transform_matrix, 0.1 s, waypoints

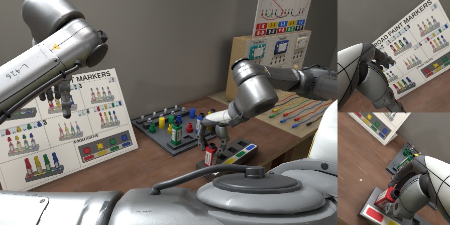R 465 -139 92, 0 -1 -100, 99 11 -1, 32, tips 14 26 134, 26 73 135, 7 74 135, -11 47 61. L 635 228 274, 0 0 -100, -100 0 0, 104, tips 9 10 133, 25 -112 135, 7 -113 135, -11 -113 131. Base. Camera 41 371 530, 70 -56 -44, -61 -79 3
right matrix: -0.111 0.994 -0.004 0.465 0.994 0.111 -0.014 -0.139 -0.013 -0.006 -1.000 0.092; gripper: 0.032; thumb: 0.014 0.026 0.134; index: 0.026 0.073 0.135; middle: 0.007 0.074 0.135; ring: -0.011 0.047 0.061
left matrix: 0.000 -1.000 -0.002 0.635 -1.000 0.000 0.000 0.228 0.000 0.002 -1.000 0.274; gripper: 0.104; thumb: 0.009 0.010 0.133; index: 0.025 -0.112 0.135; middle: 0.007 -0.113 0.135; ring: -0.011 -0.113 0.131
base: 0.000 0.000 0.000

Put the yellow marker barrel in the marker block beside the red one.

right matrix: -0.106 0.994 -0.004 0.466 0.994 0.106 -0.013 -0.141 -0.012 -0.006 -1.000 0.112; gripper: 0.035; thumb: 0.014 0.024 0.134; index: 0.026 0.077 0.135; middle: 0.007 0.077 0.135; ring: -0.011 0.043 0.068
left matrix: 0.000 -1.000 -0.001 0.635 -1.000 0.000 0.000 0.227 0.000 0.001 -1.000 0.274
base: 0.000 0.001 0.000
